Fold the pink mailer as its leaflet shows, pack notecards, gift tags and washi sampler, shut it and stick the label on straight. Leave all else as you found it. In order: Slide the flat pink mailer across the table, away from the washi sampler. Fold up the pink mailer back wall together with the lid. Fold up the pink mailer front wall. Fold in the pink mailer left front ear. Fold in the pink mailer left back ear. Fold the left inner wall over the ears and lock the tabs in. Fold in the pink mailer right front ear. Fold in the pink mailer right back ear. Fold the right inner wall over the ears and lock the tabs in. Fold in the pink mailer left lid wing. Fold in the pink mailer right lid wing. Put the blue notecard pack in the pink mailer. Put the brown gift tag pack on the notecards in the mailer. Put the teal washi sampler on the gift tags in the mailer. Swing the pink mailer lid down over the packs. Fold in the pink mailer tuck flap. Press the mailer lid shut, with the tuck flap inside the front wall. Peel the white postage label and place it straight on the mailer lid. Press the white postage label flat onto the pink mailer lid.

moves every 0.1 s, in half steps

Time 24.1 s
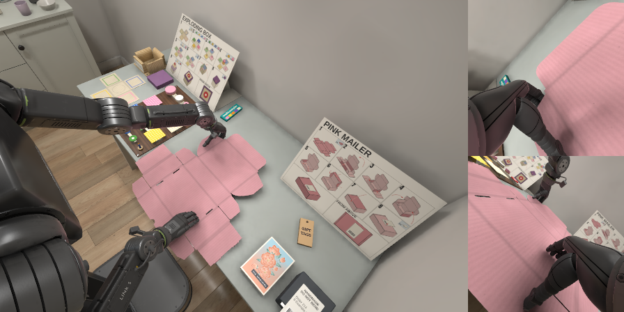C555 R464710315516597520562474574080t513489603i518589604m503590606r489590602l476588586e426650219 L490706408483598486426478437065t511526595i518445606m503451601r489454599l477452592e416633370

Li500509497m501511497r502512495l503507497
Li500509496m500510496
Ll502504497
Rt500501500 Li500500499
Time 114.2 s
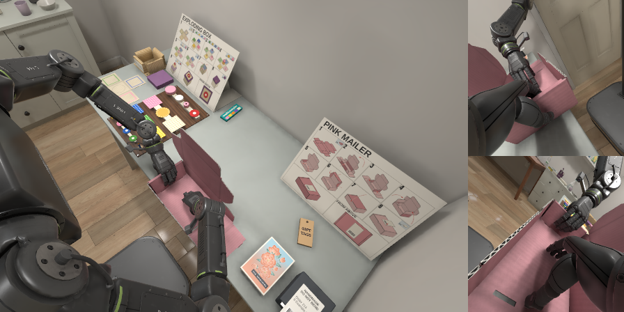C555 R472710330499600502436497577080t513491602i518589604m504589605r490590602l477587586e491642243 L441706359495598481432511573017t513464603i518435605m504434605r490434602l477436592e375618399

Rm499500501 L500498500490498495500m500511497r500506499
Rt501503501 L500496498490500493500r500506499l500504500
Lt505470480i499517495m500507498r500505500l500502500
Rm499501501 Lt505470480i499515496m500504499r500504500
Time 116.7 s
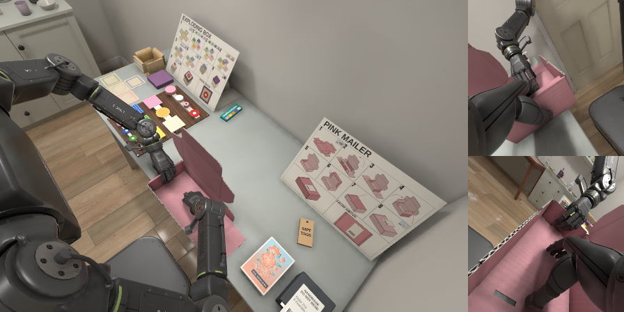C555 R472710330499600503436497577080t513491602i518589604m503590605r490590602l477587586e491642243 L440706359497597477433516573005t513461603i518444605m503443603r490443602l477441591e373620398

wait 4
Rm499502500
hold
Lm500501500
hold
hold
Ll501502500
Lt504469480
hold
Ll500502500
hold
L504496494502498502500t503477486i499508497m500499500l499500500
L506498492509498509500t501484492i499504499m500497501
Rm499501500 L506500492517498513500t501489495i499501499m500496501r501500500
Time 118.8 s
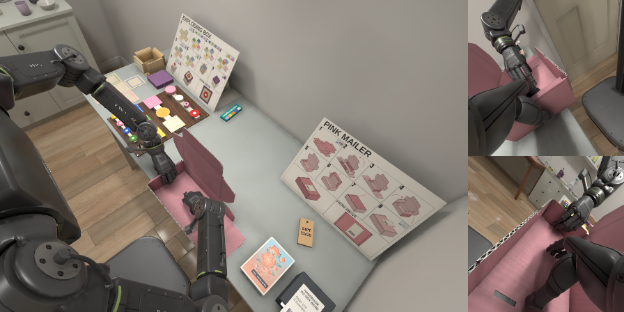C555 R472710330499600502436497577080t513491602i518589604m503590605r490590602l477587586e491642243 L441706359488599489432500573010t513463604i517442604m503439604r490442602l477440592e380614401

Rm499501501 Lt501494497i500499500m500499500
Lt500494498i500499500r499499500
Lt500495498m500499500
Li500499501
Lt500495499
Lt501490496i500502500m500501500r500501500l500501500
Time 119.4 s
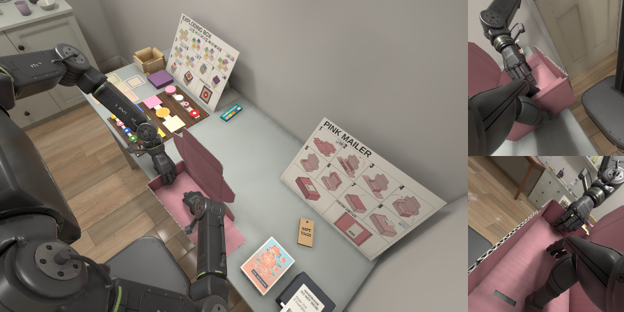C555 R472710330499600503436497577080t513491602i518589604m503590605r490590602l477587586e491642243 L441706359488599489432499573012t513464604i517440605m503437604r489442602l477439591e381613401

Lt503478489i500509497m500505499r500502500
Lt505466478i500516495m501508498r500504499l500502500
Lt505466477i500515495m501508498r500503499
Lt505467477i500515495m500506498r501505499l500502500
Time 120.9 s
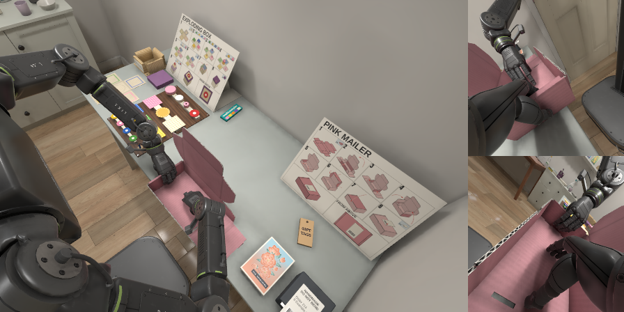C555 R472710330499600504436497577080t513490603i518589604m503589606r490590602l477587586e491642243 L440706359489599488432501574004t513459603i517444604m504443604r489443602l477442591e380614401

L504496496487500489500
L504494496485498487500
Rm500502499 L504494496483498487500
L504494498483498487500
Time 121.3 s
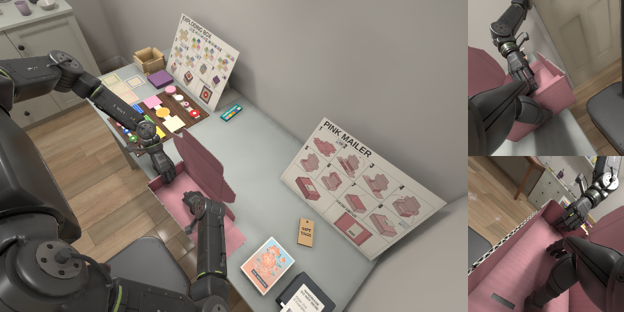C555 R472710330499600504436497577080t513490603i518589604m503589605r490590602l477587586e491642243 L440706359495598480433512573003t513460603i517444604m504443604r489444602l477441591e375618399

L504494498i500516494r500504499
Rm500503500 L504494498492498494500m500504498r500503499l500502500
Lr500502500
hold
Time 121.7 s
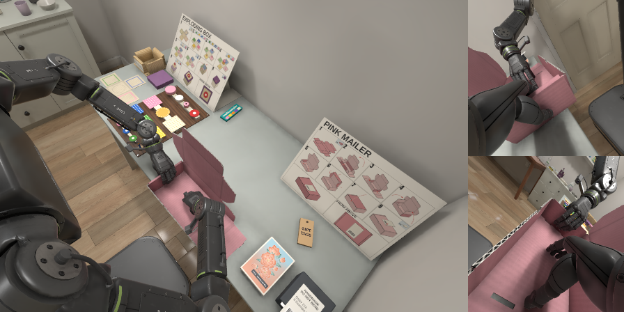C555 R472710330499600503436497577080t513490603i518589604m504589605r490590602l477587586e491642243 L440706359497597477434515574003t514460603i517444604m504444604r489444602l477441591e373620398

hold
Rt500503500m499503501 Lr501500500
hold
Li500515494
Lr500502499
hold
L504494498496496498500t504469480i501514495
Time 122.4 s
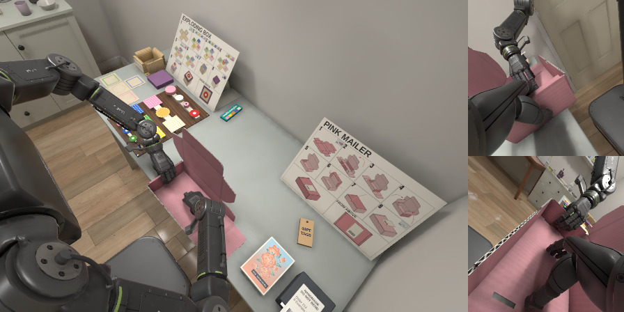C555 R472710330499600503436497577080t513491602i518589604m504590605r490590602l477587586e491642243 L440706359497597478434515574004t514460603i516444604m504444604r490444602l477441591e373620398

L506494496499496508500t502476486i501509497m500501499l499501500
L510498495505498518500t501481491i501506499m500499500r500501500
L510504495501498520500t501484493i500504499m500498500
L508510497495498516500t501487494i500503499
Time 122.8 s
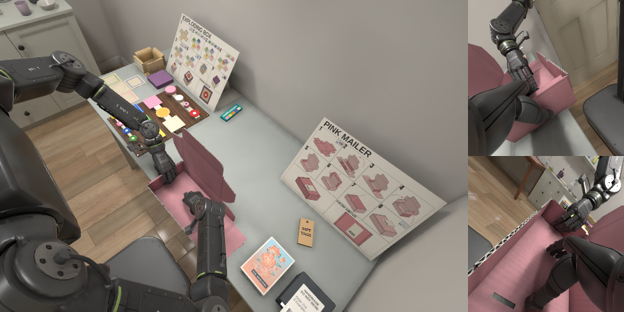C555 R472710330499600504436497577080t513490602i518589604m503589606r490590602l477587586e491642243 L441706359489597479433508574005t514461604i518444605m503442604r490444602l477441591e377618399

L506514496492498507500t500488495i500502499m500498501r499500500l500501500
L504518496492498501500t499489496r500499500l501500500
L504520496t498490496i500501500
Rt501503501 L502522496t498490496m500499500
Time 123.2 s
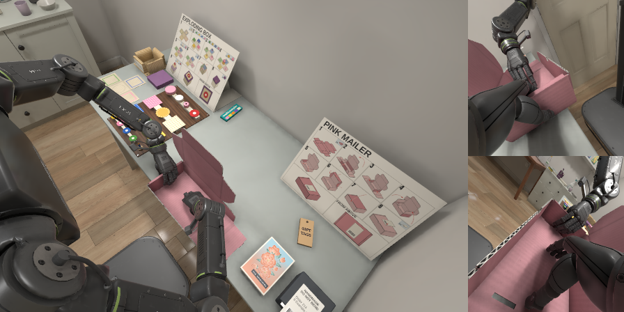C555 R472710330499600504436497577080t512490602i518589604m503590606r490590602l477587586e491642243 L441708359488596476433510573008t514463604i518444604m503441605r490443602l478441591e378620398

Lt500489495
L500518496i499500500r500501500l499500500
Rm500503499 Lt499489496m500499500
Rt502503500 L500516496
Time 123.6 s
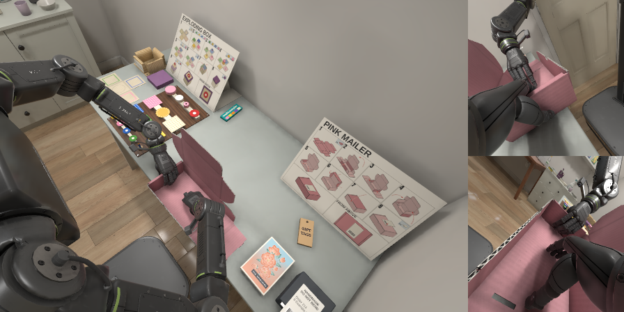C555 R472710330499600503436497577080t512490602i518589604m503590605r490590602l477587586e491642243 L441708359489597477433510574009t515463604i517444605m503440604r490444602l476441591e378621398

L500516496i500499500
Rt502503501m501501500 L500516496496498504500r500499500
Rt503503501
hold
Rm501500501
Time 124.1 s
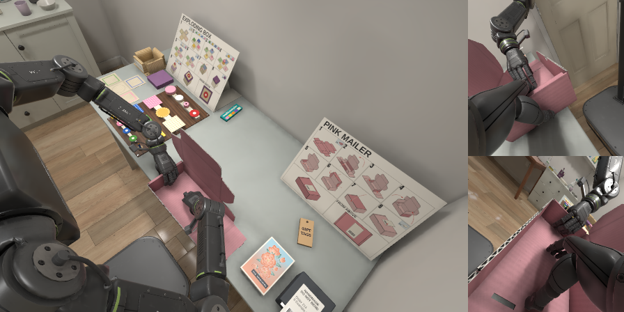C555 R472710330500600503436497577080t512490602i518589604m503591605r490590602l477587586e491642243 L441708359490597477433510574010t515464605i517443605m503439604r490443602l476441591e378621398

Lr500501500
Rm501499501 Lt499489496
hold
hold
Rm500498500 Lr500499500
hold
hold
Rm501497501
Rt503503501 Lr500501500
hold
hold
Rm501496501
Lr500499500
Rt503504501
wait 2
Rm500496501 Lr500501500
hold
Rm500495502
hold
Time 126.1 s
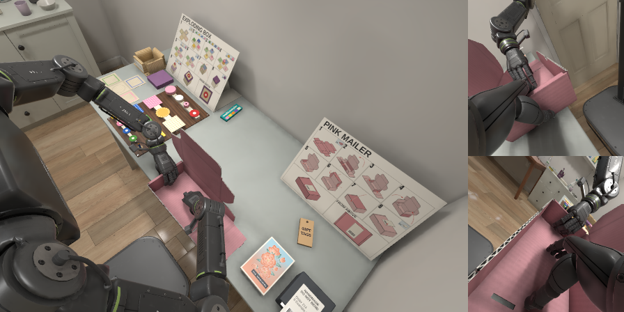C555 R472710330500600503436497577080t513490603i518589604m503591605r490590602l477587586e491642243 L441708359490597477433510574010t515464605i517443605m503439604r490444602l476441591e378621398

Lr500499500
hold
R500512498500502502500m501494501
hold
Lr500501500
R498504496m500494501
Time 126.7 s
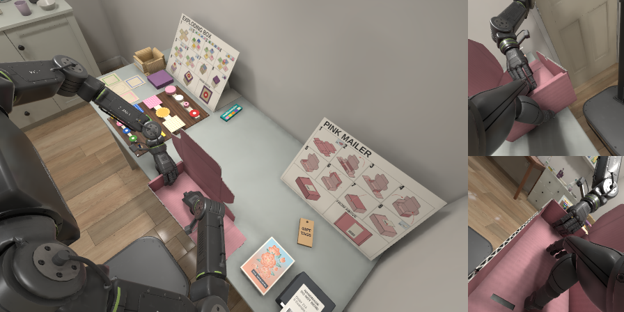C555 R472710330499600504436497577080t513490602i518589604m504590605r490590602l477587586e491642243 L441708359490597477433510574010t515464605i517443605m503439604r490443602l476441591e378621398

R498484496
R498454496 L500514496
R500420498502506504500 Lr500499500
R500400494504514504500t499498500m500503499 Lt498492497
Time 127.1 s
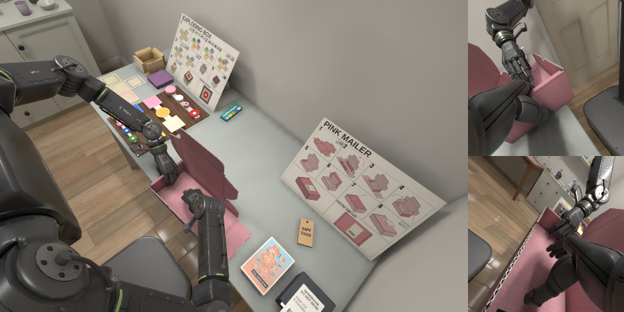C555 R472702329498600504438496578080t515493603i518589604m504585606r490590602l477587586e493640241 L442708359490597477433510573007t516461604i517442605m503439604r490444602l476441591e378621398

R497402490506526506500t498497500m500504499
R495416486508536506500t498497500m500504499
R495438480508542506500t498498500 Lr500501500
R498456476508546506500
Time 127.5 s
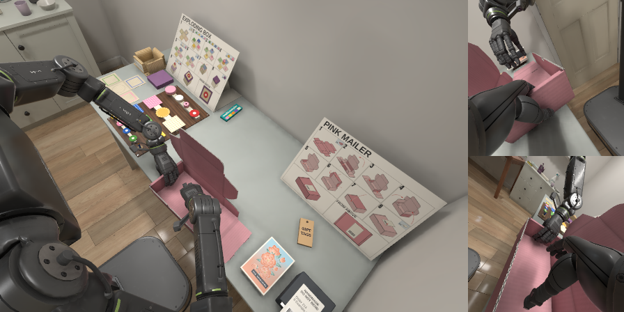C555 R471688327496600508455491589080t513489603i518589604m504589605r490590602l477587586e494636233 L442708359490597477433511573007t515460604i517442605m503439604r490443602l476441591e378621398

R500470472508546505500m500501500
R500478470508546505500
R500484466508546503500
R500490462508546503500
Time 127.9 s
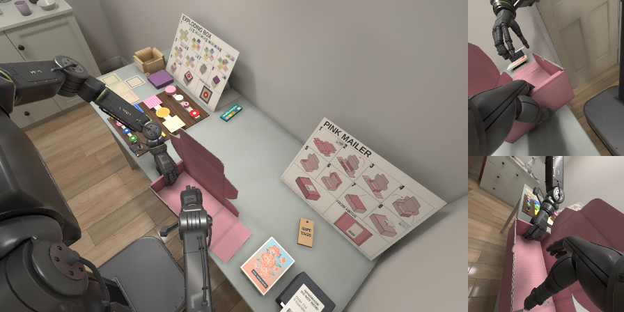C555 R471684322497599514481486597080t513489603i518589604m504590605r490590602l477587586e489636222 L442708359490597477433511573007t515460604i517442605m503439604r490444602l476441591e378621398

R499496454508546501500
R495500446506546498500
R492504433506546498500
R487506423504546498500
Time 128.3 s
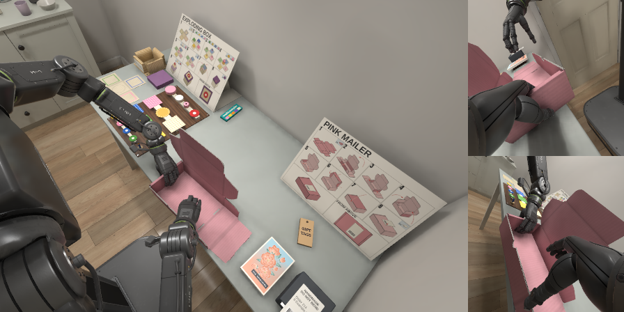C555 R471684313501598518507482598080t513489603i518589604m504590605r490590602l477587586e478636210 L442708359490597477433511573007t515460604i517442605m503439604r490444602l476441591e378621398

R484510411504546498500
R478514402504546498500
R472518398502546498500
R465526396500546498500
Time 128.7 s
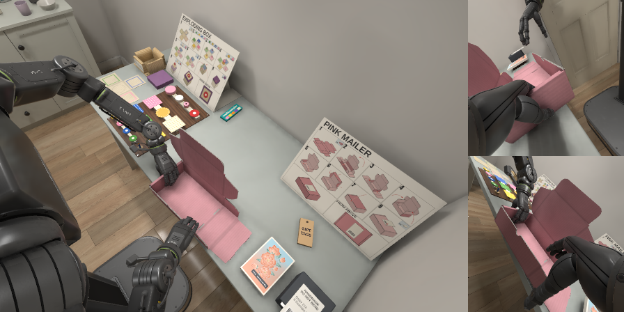C555 R468686297506598520532479592080t513489603i518589604m504590605r490590602l477587586e459632195 L442708359490597477433511573007t515460604i517442605m503439604r490444602l476441591e378621398

R457542395494544500500
R460560407490538503500
R484580437482526507500
R508582466479516509500
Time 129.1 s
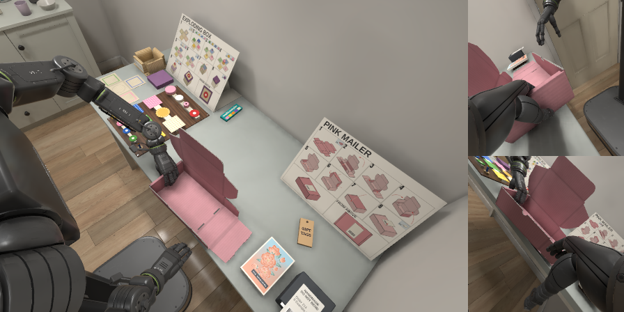C555 R463696282507599513551485585080t513489603i518589604m504590605r490590602l477587586e435626189 L442708359490597477433511573007t515460604i517441605m503439604r490444602l476441591e378621398

R517560489484506507500 Lt499493497
R512530497 Lt499492497i500503499m500501500r500501500
hold
hold
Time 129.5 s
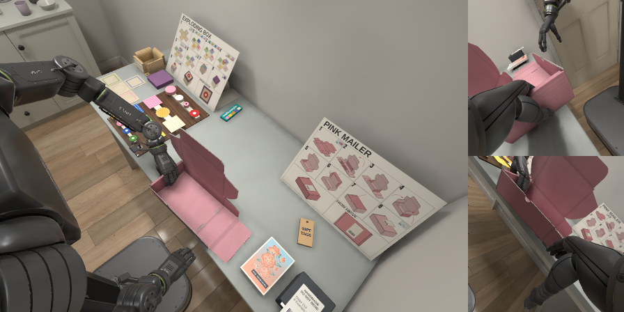C555 R465702281505600508552491585080t513489603i518589604m504590605r490590602l477587586e437629191 L442708359490597477433511573007t515460604i517442605m503440604r490444602l476441591e378621398

Li500503500r500501500
hold
hold
R500500502
hold
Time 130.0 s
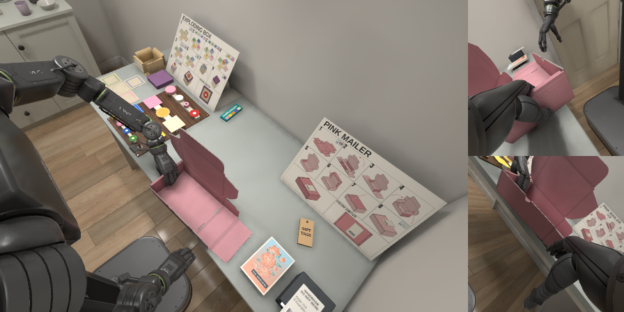C555 R465702281505600508552491585080t513489603i518589604m504590605r490590602l477587586e437629191 L442708359490597477433511573006t515460604i517442605m503440604r490444602l476441591e378621398

R498500504
hold
R500500502
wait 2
L496506498
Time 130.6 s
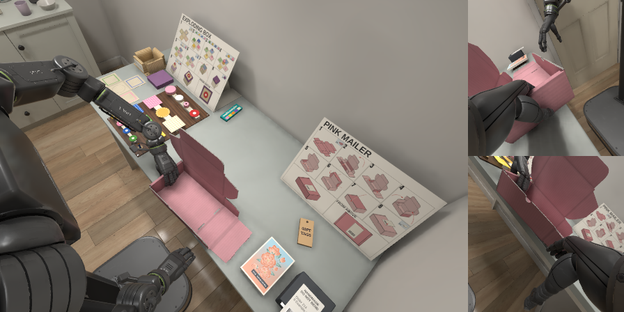C555 R464702281505600508552491585080t513489603i518589604m504590605r490590602l477587586e436629192 L442708359490597477433511573006t515460604i517442605m503440604r490444602l476441591e378621398

L496502498
L496502500496504506500
L498502500496508504500
L498502502498512504500t499491497i500504499m500501500r500502499
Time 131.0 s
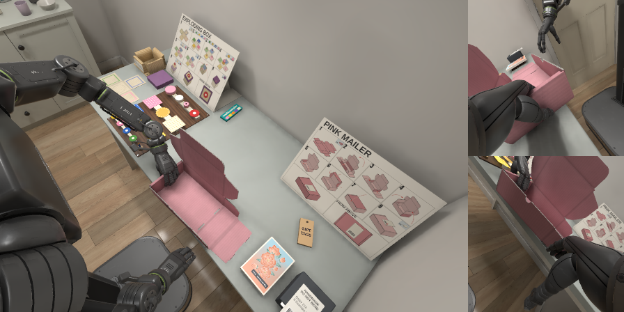C555 R465702282505600508552491585080t513489603i518589604m504590605r490590602l477587586e436629192 L442708359488597477435510575006t515459604i517441605m503440604r489444602l476441591e379621398

L498502502498514502500t499492497i500505499
L500502502498514504500
L500502502498514502500i500506499
hold
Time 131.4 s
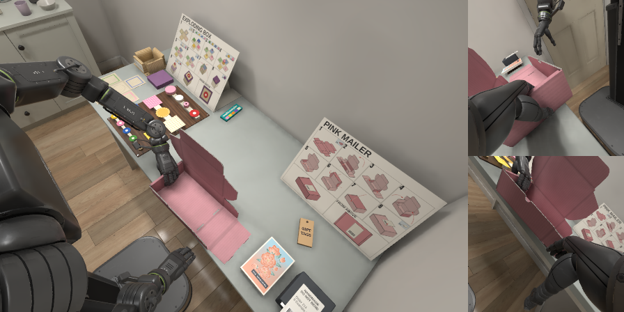C555 R465702282505600508552491585080t513489603i518589604m504590605r490590602l477587586e436629192 L442708359487596477441511580005t515459604i517440605m503441604r489444602l476441591e380621397

Li501507498r500501500
hold
hold
R533496482496512504500 Lt500497499i500504500
R570494470494524506500 L498500498t499500500i499500500r500500499
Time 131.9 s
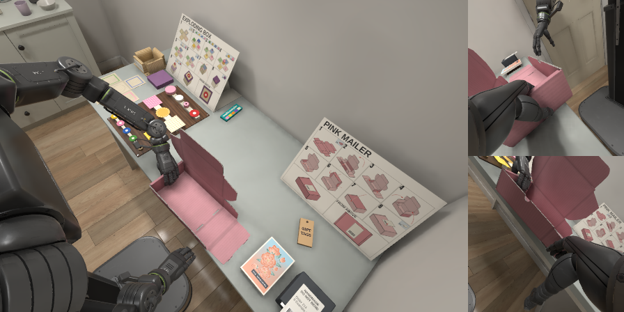C555 R465702281504600507553492584080t513489603i518589604m504590605r490590602l477587586e437629191 L442708360487596477441511580006t515459604i517440605m503441604r489444602l476441591e381621397

R599496488492530505500 Lt500501500i499499500m500499500r500499500l500499500
R607500523492528505500 L498498498t500501500i500498500m500498500r500498500l500498500
R605504557494522506500 L500496498506498498500t500502500i500498500m500497500r500497500l500497500
R600504572494514504500 L502494500512494495500t500503500i500497500m500496500r500496500l500496500
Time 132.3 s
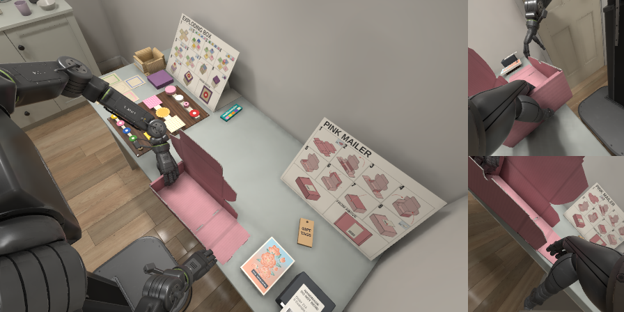C555 R482702283501600502566498575080t513489603i518589604m504590605r490590602l477587586e446635196 L442708359486596478441510580009t515461604i517438605m503439604r489442602l476439591e381621397

R593504580496508504500 L504494502516492493500t499514500i500492500m500491500r500492500l501493500
R589504584496504504500 L506492500519492491500t498525501i501487500m500486501r500488500l500487500
R585504588496502504500 L506494498519492489500t498529501i501484500m500482501r500486501l500484499
R582504589496500504500 L506492498519492489500t499527500i501484500m500481500r500484500l500484496
